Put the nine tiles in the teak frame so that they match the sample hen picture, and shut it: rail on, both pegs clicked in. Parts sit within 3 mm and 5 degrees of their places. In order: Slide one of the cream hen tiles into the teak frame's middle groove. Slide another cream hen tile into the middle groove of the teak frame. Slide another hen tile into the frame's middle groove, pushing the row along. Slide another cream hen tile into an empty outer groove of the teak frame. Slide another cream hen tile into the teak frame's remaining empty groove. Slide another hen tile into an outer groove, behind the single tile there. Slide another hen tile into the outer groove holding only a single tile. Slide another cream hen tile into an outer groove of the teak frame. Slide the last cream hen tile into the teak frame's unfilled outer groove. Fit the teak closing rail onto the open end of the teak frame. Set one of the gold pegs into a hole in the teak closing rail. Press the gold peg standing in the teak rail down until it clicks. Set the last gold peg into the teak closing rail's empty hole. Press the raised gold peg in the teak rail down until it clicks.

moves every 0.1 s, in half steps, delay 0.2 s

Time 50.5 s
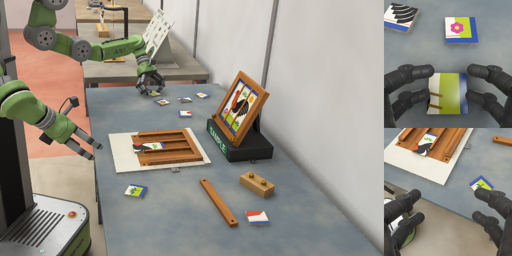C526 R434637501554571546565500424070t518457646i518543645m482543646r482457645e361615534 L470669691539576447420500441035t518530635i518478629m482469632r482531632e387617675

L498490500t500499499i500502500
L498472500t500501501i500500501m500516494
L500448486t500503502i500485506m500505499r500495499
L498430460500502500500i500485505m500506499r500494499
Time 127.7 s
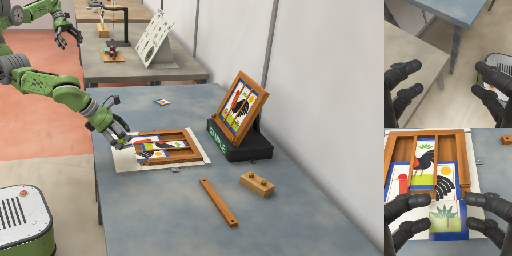C526 R457652541568571518525500403037t518473631i518526631m482531632r482469632e355611579 L358637764549571450429500430070t518543645i518457645m482457645r482542646e300595724

E393457
E372448
E365446
E373449
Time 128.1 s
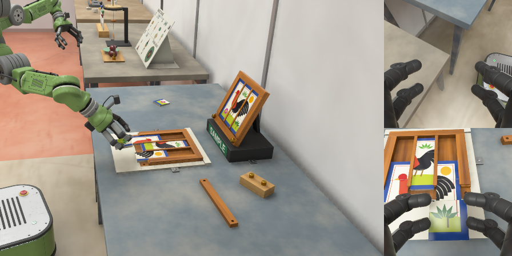C526 R457652541568571518525500403037t518473631i518526631m482531632r482469632e355611579 L358637764549571450429500430070t518543645i518457645m482457645r482542646e300595724

E395458
E429471
hold
hold
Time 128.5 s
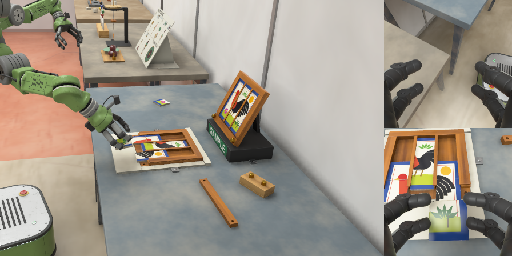C526 R457652541568571518525500403037t518473631i518526631m482531632r482469632e355611579 L358637764549571450429500430070t518543645i518457645m482457645r482542646e300595724

hold
hold
hold
hold
R498502500
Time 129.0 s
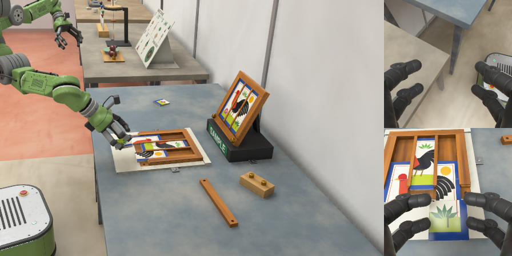C526 R457652541568571518525500403037t518473631i518526631m482531632r482469632e355611579 L358637764549571450429500430070t518543645i518457645m482457645r482542646e300595724

R500520500
R502540502
R502554502
R502556502500500498500
R504544501
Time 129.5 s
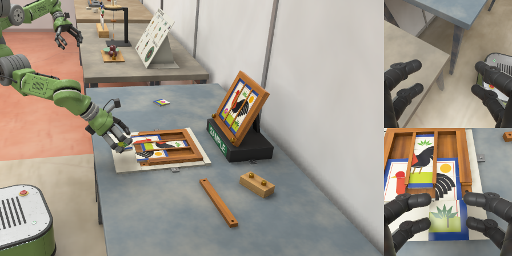C526 R457656541568571518526500403037t518473631i518526631m482531632r482469632e356612579 L358637764549571450429500430070t518543645i518457645m482457645r482542646e300595724

R509526503
R519512505
R528502509
R532502511
